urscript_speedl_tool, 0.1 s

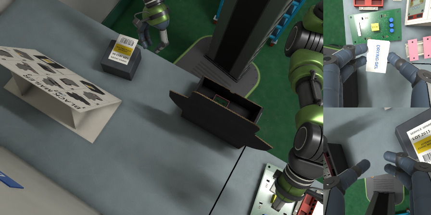R -22 813 487, -12 92 -36, -74 16 66, 22, tips 0 -20 145, 12 19 147, -12 19 146. L 330 763 28, 24 96 -11, -58 6 -81, 31, tips 0 25 145, 12 -23 146, -12 -23 146. Base. Camera 1812, 1 95 32, 100 -1 0

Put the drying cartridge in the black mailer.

speedl(in_tool([0.000, 0.000, 0.000, 0.00, 0.00, 0.00]), a=5) # right
rq_move(211) # right
set_thumb([0.000, 0.000, 0.000]) # right
set_index([0.000, 0.000, 0.000]) # right
set_middle([0.000, 0.000, 0.000]) # right
speedl(in_tool([0.000, 0.000, 0.000, 0.00, 0.00, 0.00]), a=5) # left
rq_move(222) # left
set_thumb([0.000, 0.000, 0.000]) # left
set_index([0.000, 0.000, 0.000]) # left
set_middle([0.000, 0.000, 0.000]) # left
set_base([-0.204, 0.182, 0.34])
